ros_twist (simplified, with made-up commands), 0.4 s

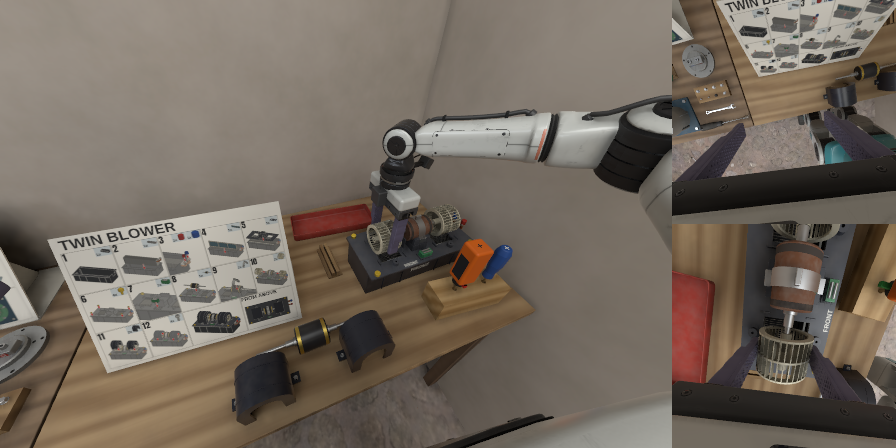R 525 -247 140, 0 0 -100, -99 -12 0, 79. L 329 320 388, 0 0 -100, 0 -100 0, 128. Base. Camera 151 -21 562, 72 -19 -67, -25 -97 0

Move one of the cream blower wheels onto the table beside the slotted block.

right_twist: {linear: {x: -0.012, y: 0.106, z: 0.003}, angular: {x: 0.00, y: 0.00, z: 0.00}}
right_gripper: {position: 0.069}
left_twist: {linear: {x: 0.000, y: 0.000, z: 0.000}, angular: {x: 0.00, y: 0.00, z: 0.00}}
left_gripper: {position: 0.128}
cmd_vel: {linear: {x: 0.000, y: 0.000}, angular: {z: 0.000}}
